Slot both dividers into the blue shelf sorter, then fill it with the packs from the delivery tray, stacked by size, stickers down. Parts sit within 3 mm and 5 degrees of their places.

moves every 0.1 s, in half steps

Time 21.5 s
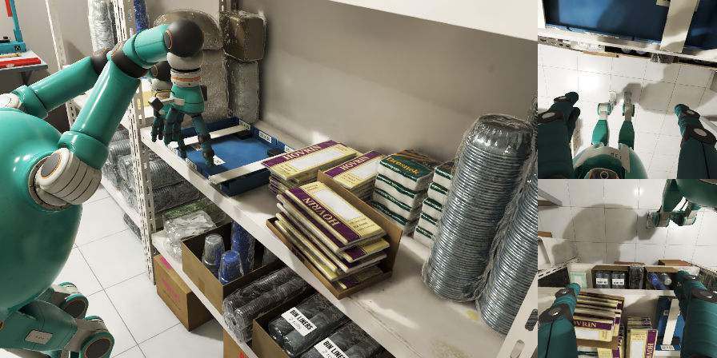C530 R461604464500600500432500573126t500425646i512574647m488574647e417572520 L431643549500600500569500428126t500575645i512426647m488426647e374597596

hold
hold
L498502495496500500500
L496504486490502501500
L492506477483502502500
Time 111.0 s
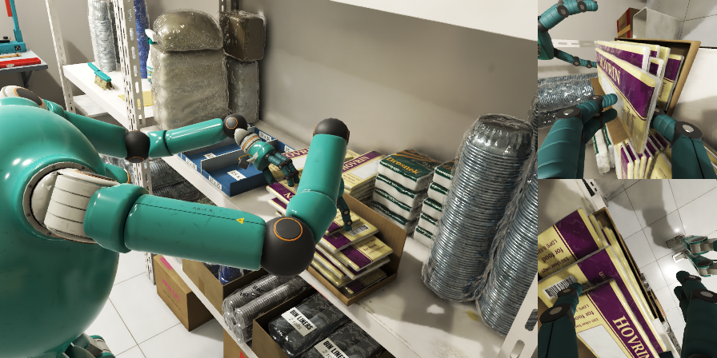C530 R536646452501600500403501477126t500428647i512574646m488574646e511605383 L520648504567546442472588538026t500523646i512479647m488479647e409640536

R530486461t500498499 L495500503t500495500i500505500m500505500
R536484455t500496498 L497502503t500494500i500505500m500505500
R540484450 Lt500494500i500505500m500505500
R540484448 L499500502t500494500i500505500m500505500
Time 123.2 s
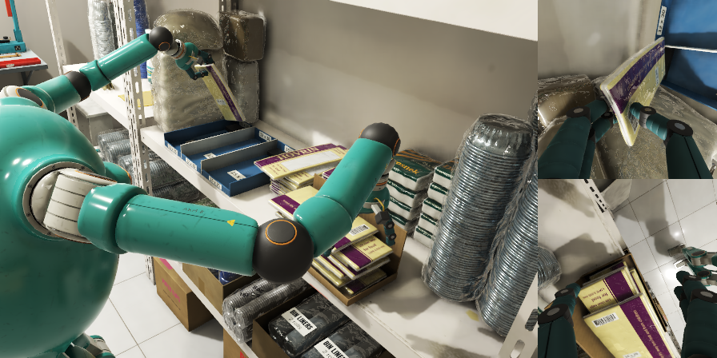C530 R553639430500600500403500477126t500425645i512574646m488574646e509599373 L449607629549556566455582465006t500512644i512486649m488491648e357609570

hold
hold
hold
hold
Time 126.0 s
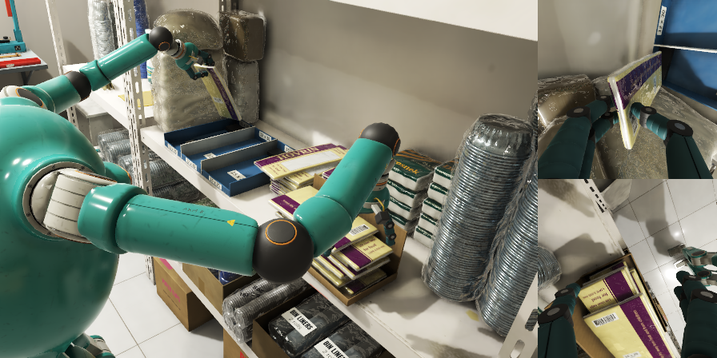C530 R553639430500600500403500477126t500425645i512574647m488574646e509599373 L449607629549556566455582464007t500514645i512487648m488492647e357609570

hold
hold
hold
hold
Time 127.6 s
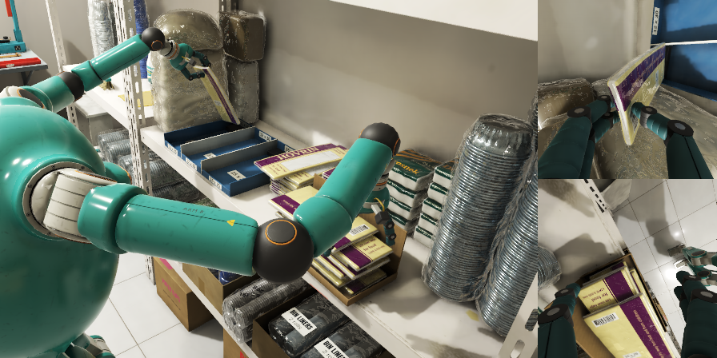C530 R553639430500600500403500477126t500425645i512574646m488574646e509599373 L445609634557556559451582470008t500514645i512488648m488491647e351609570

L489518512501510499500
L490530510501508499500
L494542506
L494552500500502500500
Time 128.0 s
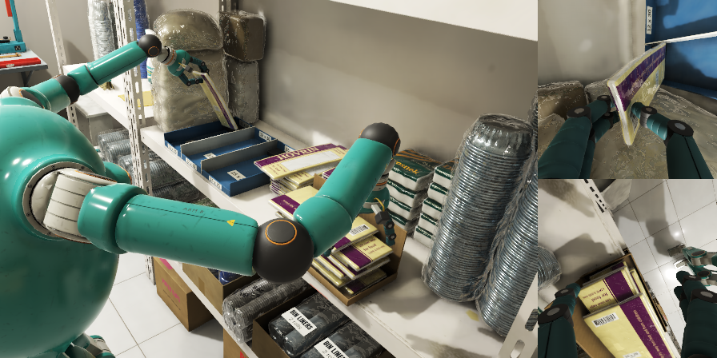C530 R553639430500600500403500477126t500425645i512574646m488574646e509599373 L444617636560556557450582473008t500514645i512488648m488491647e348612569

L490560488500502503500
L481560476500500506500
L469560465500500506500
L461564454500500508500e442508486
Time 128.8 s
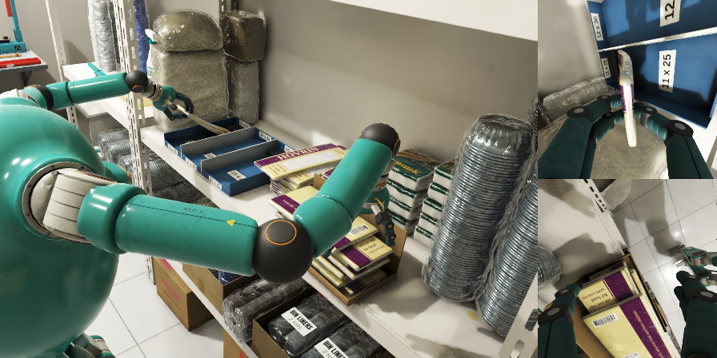C530 R553639430500600500403500477126t500425645i512574646m488574646e509599373 L430646619553563557439575474007t500515646i512489647m488494646e329619563

L479580467499500513500
L487576473500502511500
L492566479502502510500
L495556485500500508500
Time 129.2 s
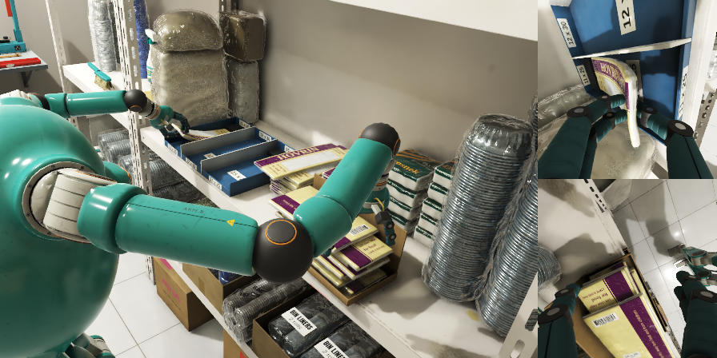C530 R553639430500600500403500477126t500425645i512574646m488574646e509599373 L427661613549566557433570475007t500516646i512489647m488495646e327624561

L498538490499500507500
L500524494
L500512497
hold
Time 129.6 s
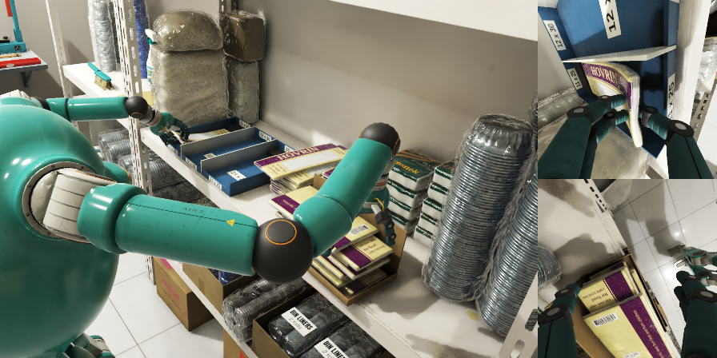C530 R553639430500600500403500477126t500425645i512574646m488574646e509599373 L427666612547568556432569475007t500517647i512490646m488496645e327627560

L500502500
hold
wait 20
L501500501
L504500501
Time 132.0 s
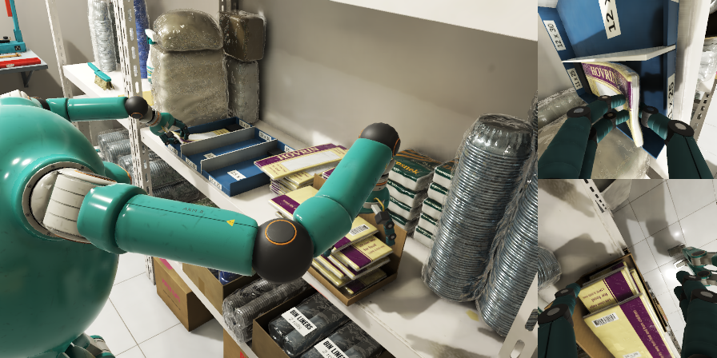C530 R553639430500600500403500477126t500425645i512574647m488574646e509599373 L427666612547568556432569475007t500517647i512490646m488496645e327627560

hold
hold
Lt500494497i500502499m500497501
L501500501t500501498i500494500m500488501
Lt500505499i500489501m500482502
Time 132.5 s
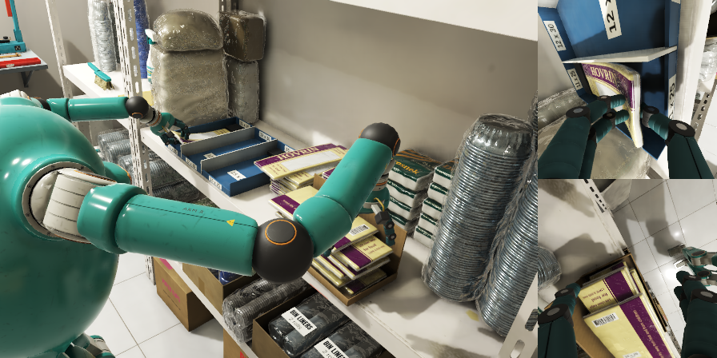C530 R553639430500600500403500477126t500425645i512574646m488574646e509599373 L428666612547568556432569475011t500519647i512489645m488493645e328627560

Li500488501
Lt500503499i500490501
Lt500502499m500496500
Li500499500
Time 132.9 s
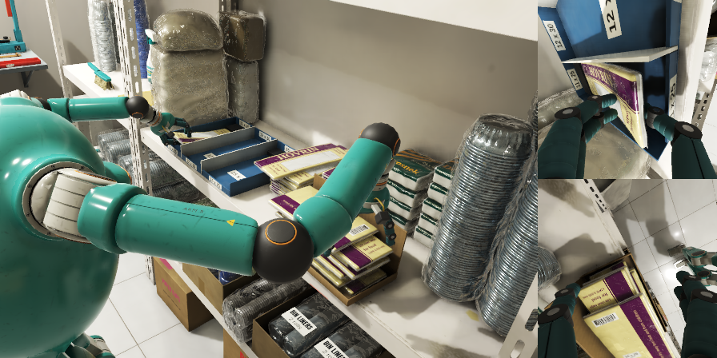C530 R553639430500600500403500477126t500425645i512574646m488574646e509599373 L428666612547568556432568475029t500524646i512477647m488479647e328627560

Lt500500499i500501500
hold
L500498500t500499500
L501496499t500498500
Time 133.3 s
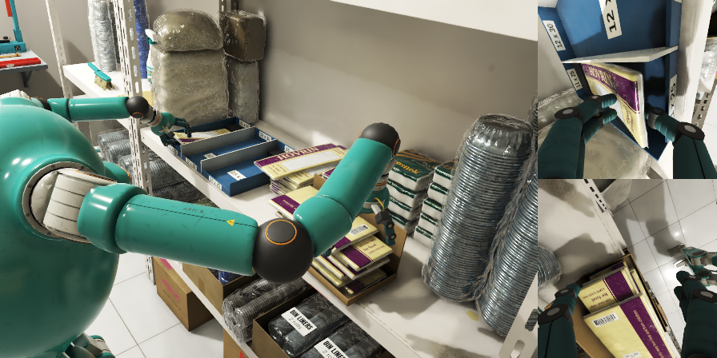C530 R553639430500600500403500477126t500425645i512574646m488574646e509599373 L428666612547568556432568475030t500525645i512478647m488478647e328627560

L500494500
hold
L500496500t500498500
hold
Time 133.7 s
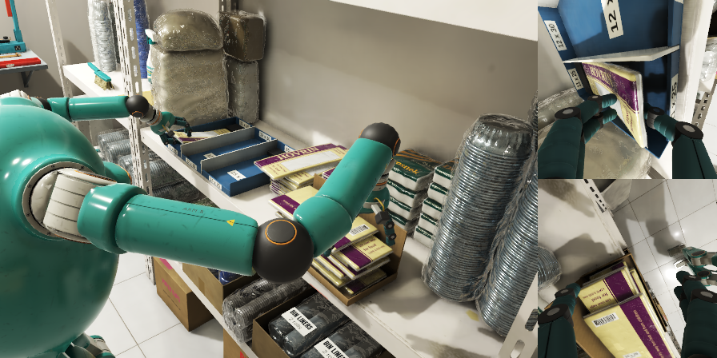C530 R553639430500600500403500477126t500425645i512574646m488574646e509599373 L428665612547568556432568475029t500524645i512478647m488478647e328627560

L494496494
L457498467
L418498439e412446477
L410496426t500505500i500495500m500495500e407428473
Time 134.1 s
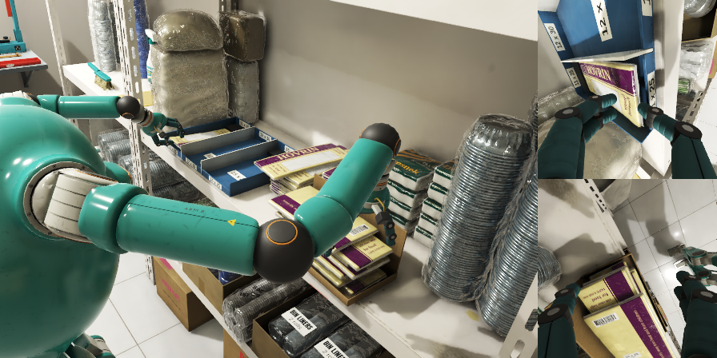C530 R554639430500600500403500477126t500425645i512574646m488574646e509599373 L419664606547568557432568475028t500523645i512478647m488478647e318622558

L453488445497500500500t500506500i500494500m500494500
L499480466493500496500t500506500i500495500
L532468467490502493500
L547456453488508492500
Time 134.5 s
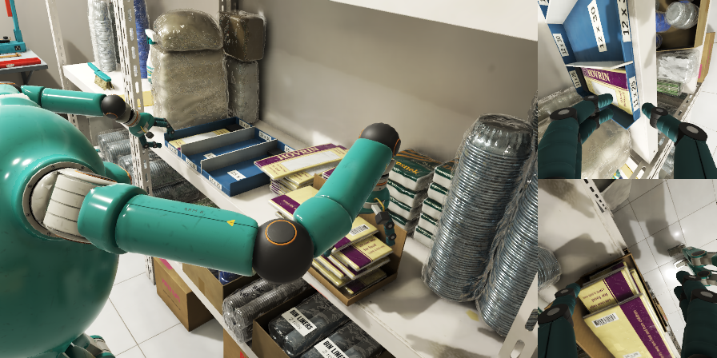C530 R554639430500600500403500477126t500425645i512574647m488574646e509599373 L416660596549569553433569473039t500529645i512472647m488473647e313615556

L563452439488522492500
L575456430491534492500
L583464427494546492500
L589470427497556492500
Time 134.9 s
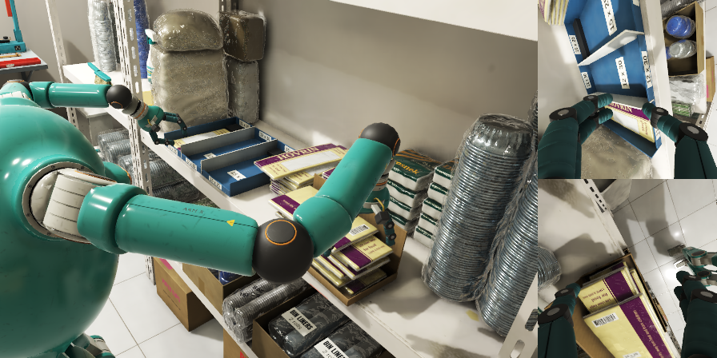C530 R553639430500600500403500477126t500425645i512574646m488574646e509599373 L431651581564568536432572484040t500529645i512472647m488472647e320614560

L592474430500560492500
L594476432501560490500
L599482439498562487500
L603488452495562487500
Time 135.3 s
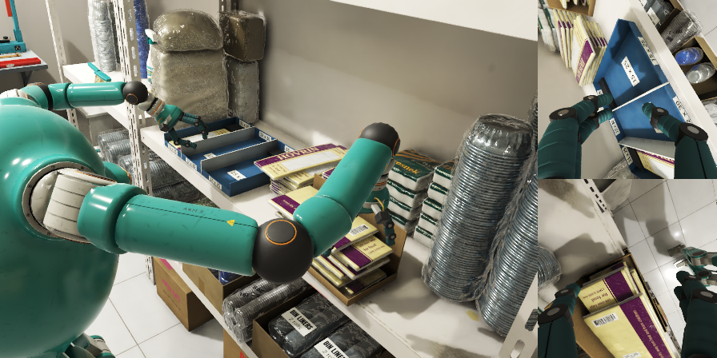C530 R553639430500600500403500477126t500425645i512574646m488574646e509599373 L452646566577564504436576513040t500529645i512472647m488472647e333618565

L611494470493562485500
L615498480491564483500
L611504484490558482500
L606506487491550483500
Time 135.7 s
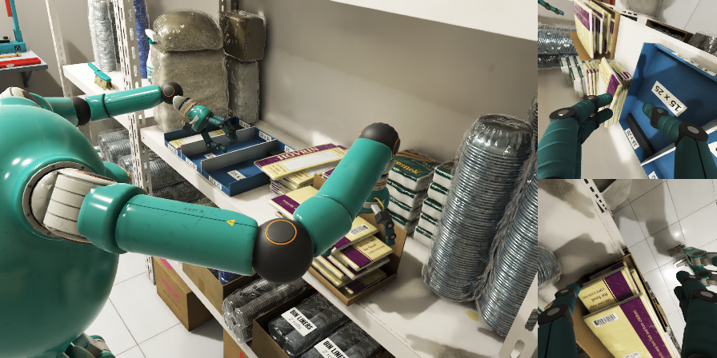C530 R553639430500600500403500477126t500425645i512574646m488574646e509599373 L476645560577554464456584532040t500529645i512472647m488472647e360629565

L592508488493540487500
L576508489495528490500
L551508493498514496500
L528506496
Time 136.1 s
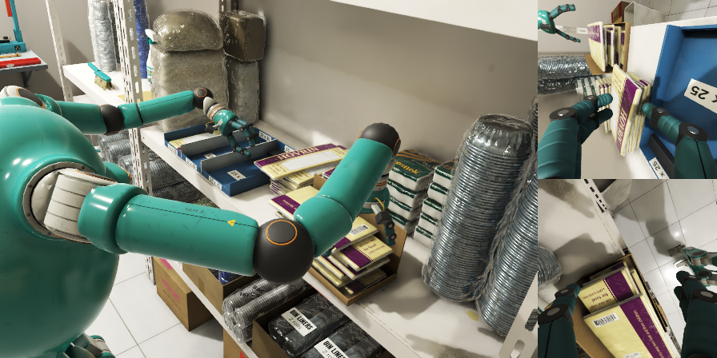C530 R554639430500600500403500477126t500425645i512574647m488574646e509599373 L492646557570546445470588536040t500529645i512472647m488472647e383630559

L513502498501500499500
hold
L501502501500500500500
hold
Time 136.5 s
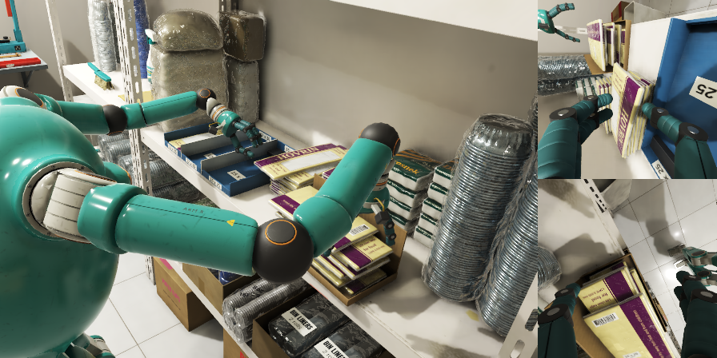C530 R553639430500600500403500477126t500425645i512574646m488574646e509599373 L494647556570546445470588537040t500529645i512472647m488472647e385630559

hold
L504502496
L510506493
L517510485
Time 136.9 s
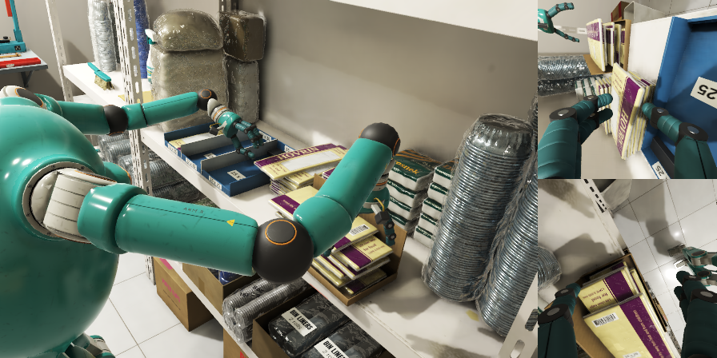C530 R553639430500600500403500477126t500425645i512574646m488574646e509599373 L495647556570546445470588537040t500529645i512472647m488472647e386630558

L524510481
L526506478
L525502477
L523500478
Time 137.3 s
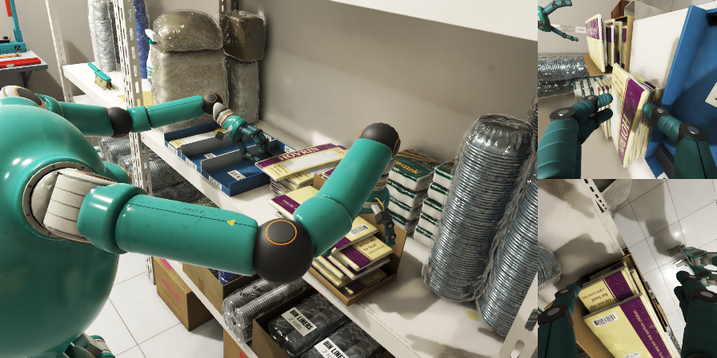C530 R553639430500600500403500477126t500425645i512574646m488574646e509599373 L500649551570546445470588537040t500529645i512472647m488472647e390631556

L523500478
L521498481
L517498485
L511500491
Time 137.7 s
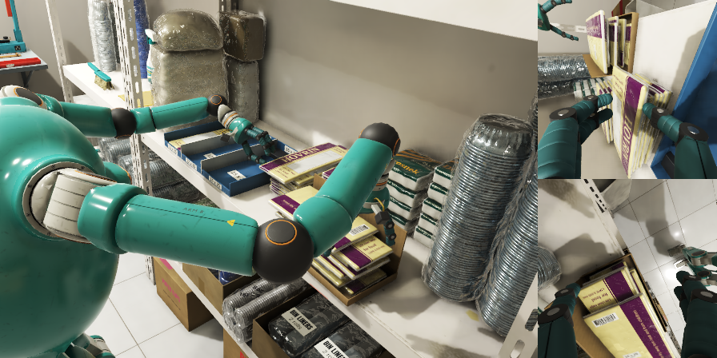C530 R553639430500600500403500477126t500425645i512574646m488574646e509599373 L504648547570546445470588537040t500529645i512472647m488472647e394630554

L504502496
L494500500
L484500502
L472500495
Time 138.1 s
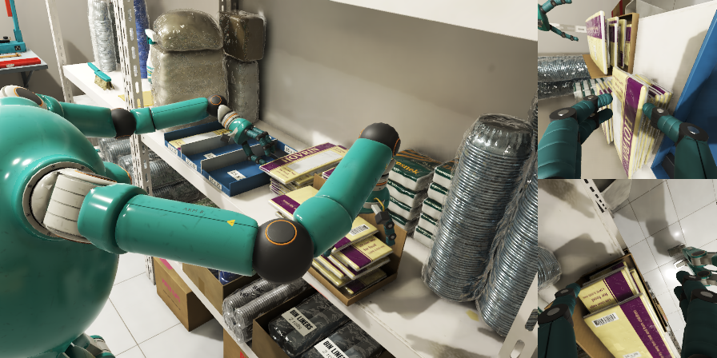C530 R553639430500600500403500477126t500425645i512574646m488574646e509599373 L503649547570547445470588537040t500529645i512472647m488472647e393631555

L460498481
L452498460
L455498440
L475500427e465516505
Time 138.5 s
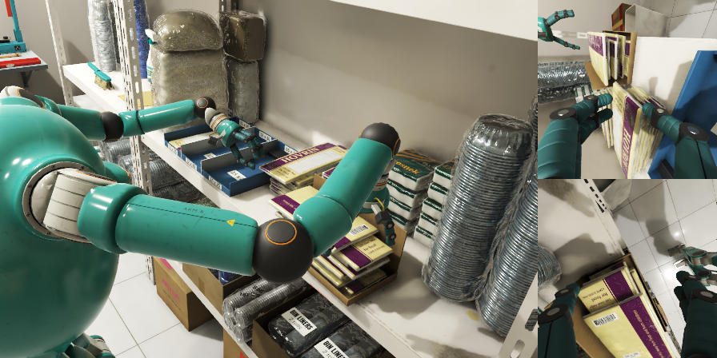C530 R553639430500600500403500477126t500425645i512574647m488574646e509599373 L494648539570547446470588537040t500529645i512472647m488472647e381636557

L504500421499502499500e497508497
L536502416499504499500
L559500415500506500500
L569502425
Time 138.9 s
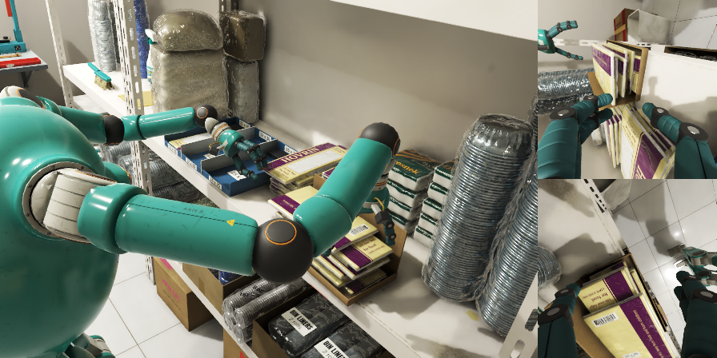C530 R553639430500600500403500477126t500425645i512574646m488574646e509599373 L500648521569546444472588537040t500529645i512472647m488472647e387637554

L570502437500504500500
L562504454
L553502473
L536504488
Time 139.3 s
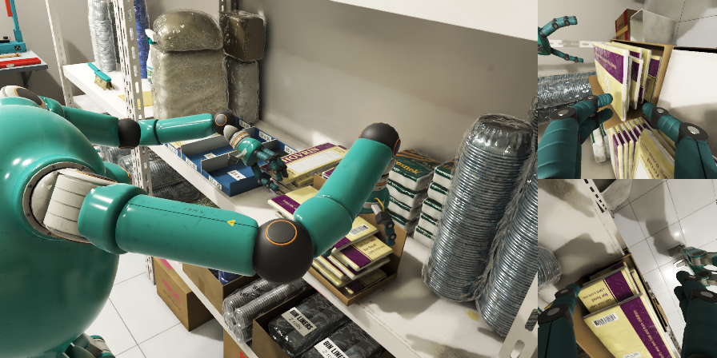C530 R553639430500600500403500477126t500425645i512574647m488574646e509599373 L514649511568546442472588538040t500529645i512472647m488472647e401636547

L524502495
L511502500
hold
hold
hold
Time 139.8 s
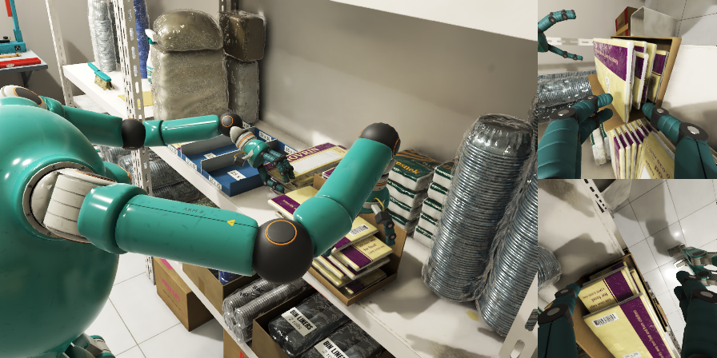C530 R553639430500600500403500477126t500425645i512574646m488574646e509599373 L517649510568546443472588538040t500529645i512472647m488472647e403635545

hold
R496504504 L503500497
R492510509 L505502491
R485516516 L508504483
R481522523 L511504477
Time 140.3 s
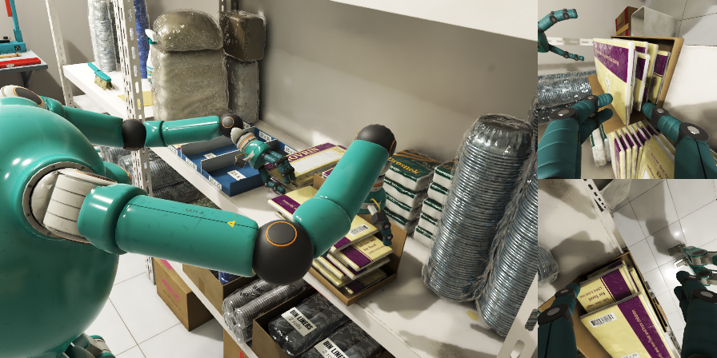C530 R552641432500600500403500477126t500425645i512574647m488574646e509600374 L518650509568546443472588538040t500529645i512472647m488472647e404635544

R475528529 L512504476
R473532532 L512506476
R473530532 L509506481
R474528530e502510507 L507504487
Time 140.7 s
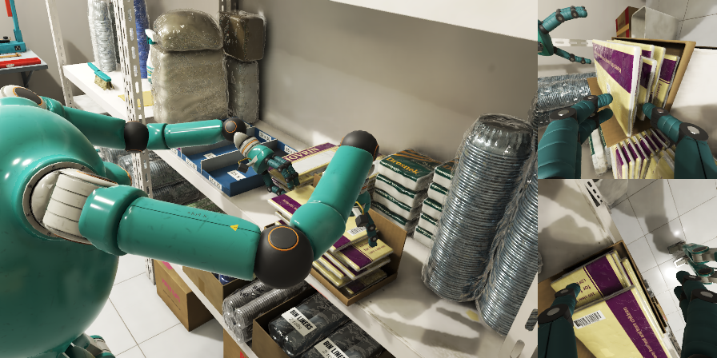C530 R546647439500600500403500476126t500425645i512574646m488574646e509604376 L520651504568546443472588538040t500529645i512472647m488472647e407635542

R477522527 L503502494
R477514527
R478506529503500500500
R477502530
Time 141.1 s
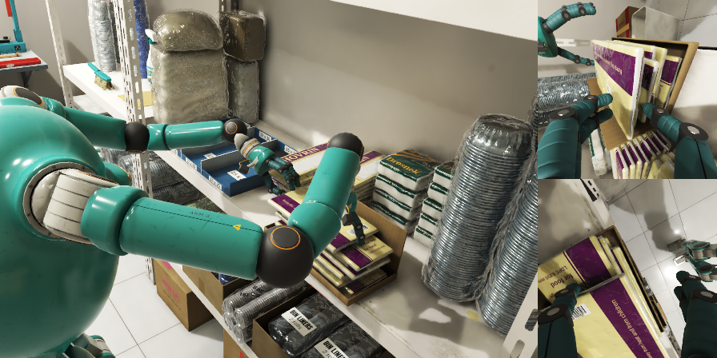C530 R541650445500600500403500477126t500425645i512574647m488574646e510605378 L521651503568546443472588538040t500529645i512472647m488472647e407636541

R477500530
R477500530
R482500522
R489500514
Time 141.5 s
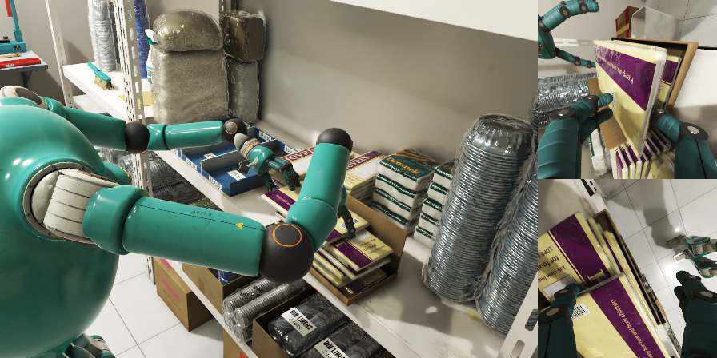C530 R537650451500600501403501477126t500424645i512574646m488574646e511606382 L521651503568546443472588538040t500529645i512472647m488472647e407636541

Rt500501501
hold
R499500501
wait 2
Lt500499500
hold
Rt500502500
hold
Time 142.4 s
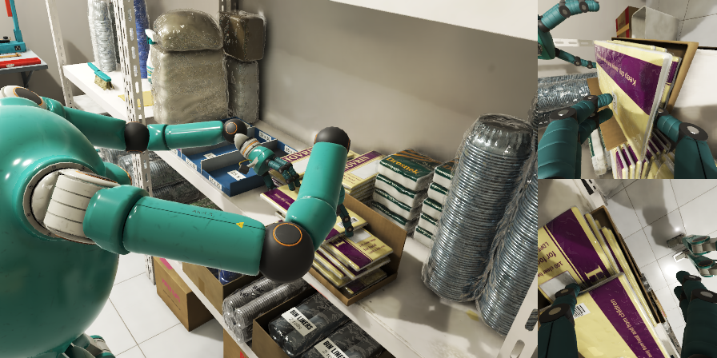C530 R536650451500600501403501477126t500425645i512574646m488574646e511606382 L521651503568546443472588538040t500529645i512472647m488472647e407636541

hold
Rt500502501
hold
Lt500500501
hold
hold
Lt500499500
hold
hold
Lt500499499
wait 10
R501500499 L499500501t500499500i500502500m500502500
R504498496 L496500504t500495500i500505500m500505500
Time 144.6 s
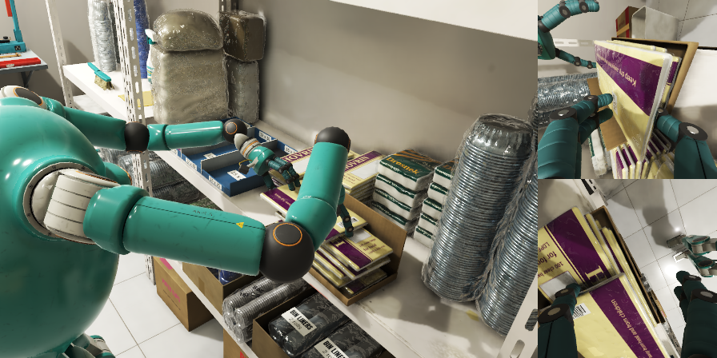C530 R536650451500600501403501477126t500425646i512574646m488574646e511606382 L520651503568546443472588538038t500528645i512473647m488473647e407636541

R507496490 L495500509i500505500m500505500
R511492483 L496500510t500495500i500505500m500505500
R518490475t500499500 L496500510t500495500i500505500m500505500
R525488468 L496500507t500495500i500505500m500505500
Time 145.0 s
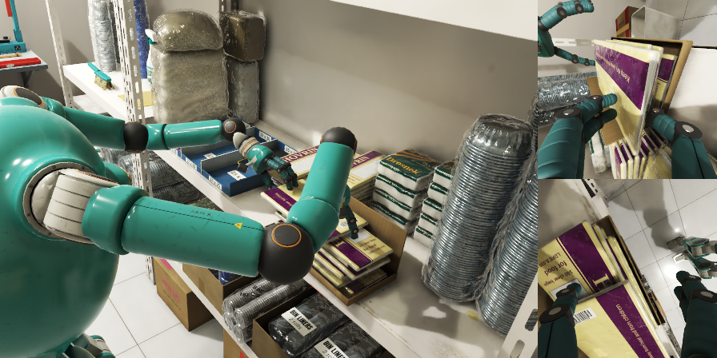C530 R539649447500600501403500477126t500426646i512574646m488574646e510605380 L519651505568546443472588538026t500522646i512479647m488479647e406636542

R532484461 L496500504t500495500i500505500m500505500
R534482455 L497500503t500495500i500505500m500505500
R538482451 L499502504t500495500i500505500m500505500
R537484452 L499502504t500495500i500505500m500505500
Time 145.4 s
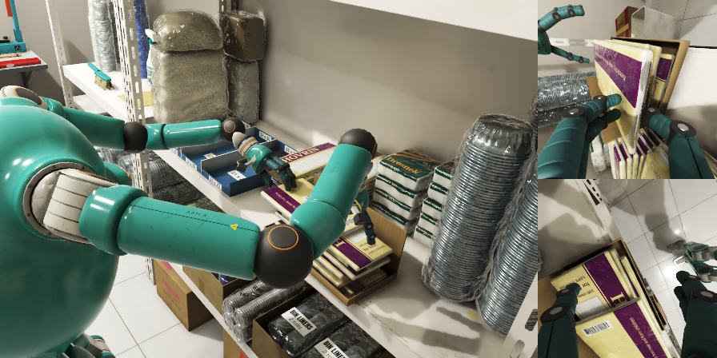C530 R547645437500600501403500477126t500425646i512574646m488574646e509602375 L519651506568546443472588538016t500517646i512484647m488485647e406636543

R533484457 Lt500494500i500505500m500505500
R529486464 L499500501t500494500i500506500m500505500
R520488473 L499500501t500498499i500508499m500506499
R514492483 Li500509499m500508499
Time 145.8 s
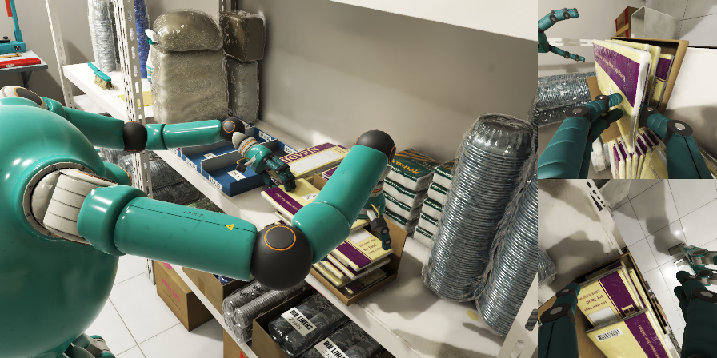C530 R552642430500600501403500477126t500425646i512574646m488574646e509600372 L519652506568546442472588538014t500517647i512486648m488487648e405636543

R505496491499500499500 L499500501i500510498m500508499
R503500497 Li500504498m500508499
Lm500508499
Lt500493498i500507498m500505498
Lt500490496i500510497m500507496
Lt500486495i500513496m500510495
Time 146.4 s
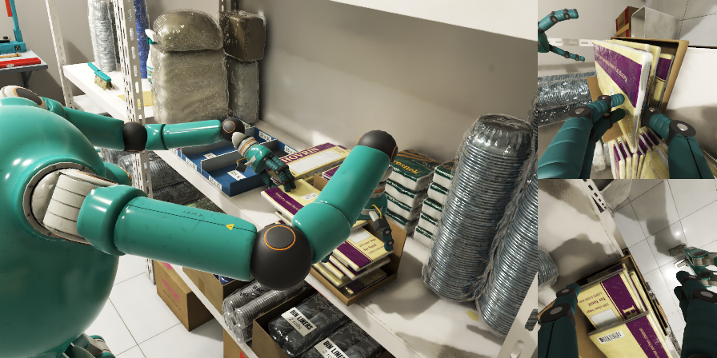C530 R553642430500600500403500477126t500425646i512574646m488574646e508600371 L519651506568545442473589538012t500519647i512489648m488490648e405636543

Li500512495
Lt500487495
hold
L500498500501500501500t500488496m500510496
L500492500503500503500t500489496i500510496m500509496
L500482500t500490496e505478510
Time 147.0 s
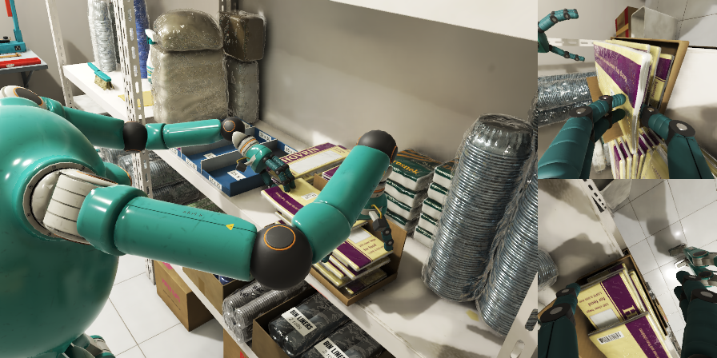C530 R553642430500600500403500476126t500425646i512574647m488574646e508600372 L519651506568546443472588538010t500517646i512490648m488490648e405636543

L503468497504500504500i500509496
L504454496507500504500m500509497
L503442494507500504500t500491497i500508497
L501428496507500507500
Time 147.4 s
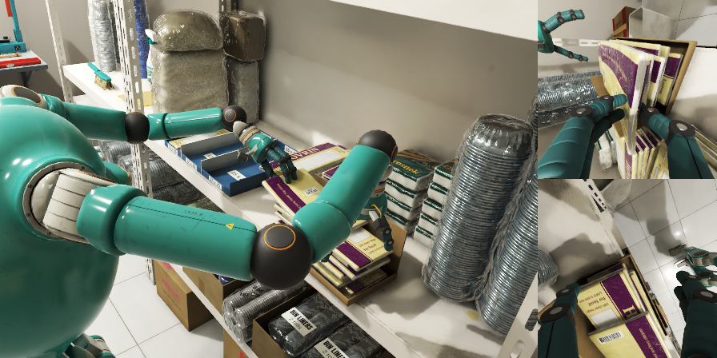C530 R553642430500600500403500476126t500425646i512574646m488574646e508600372 L519642505566550445470586542009t500517646i512492647m488490648e408628545

L503412497510500507500
L504400496512500508500
L501392493512502508500m500508496
L496390493512502508500
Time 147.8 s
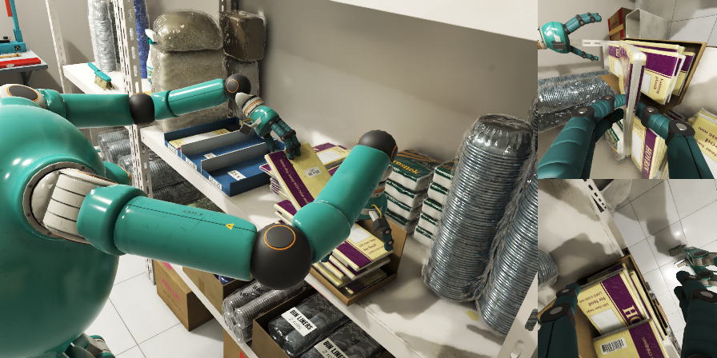C530 R553642430500600500403500476126t500425646i512574646m488574646e508600372 L520622504563558449465580548008t500516646i512493647m488490648e413613546

L484396493513504510500i500505498
L471404489516506509500e511414500
L459416488519508509500
L449432487522512512500
